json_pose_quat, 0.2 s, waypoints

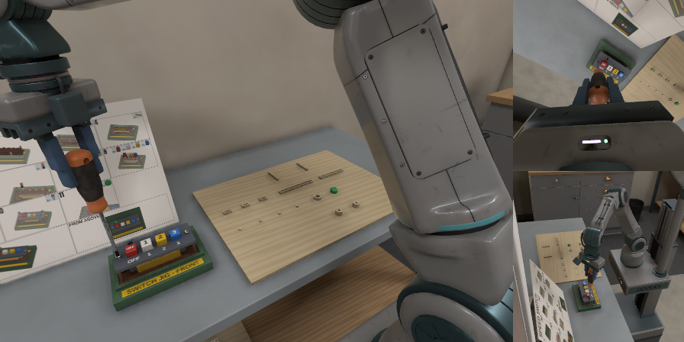R 442 341 1084, -2 -2 -100, 59 -81 1, 31. Camera 14 280 1270, 77 -41 -49, -49 -87 -4
{"arm": {"position": [0.442, 0.341, 1.084], "rotation": [0.007, 0.951, 0.308, -0.014], "gripper": 0.031}}

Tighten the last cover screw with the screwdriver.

{"arm": {"position": [0.443, 0.339, 1.079], "rotation": [0.004, 0.998, 0.069, -0.016], "gripper": 0.022}}
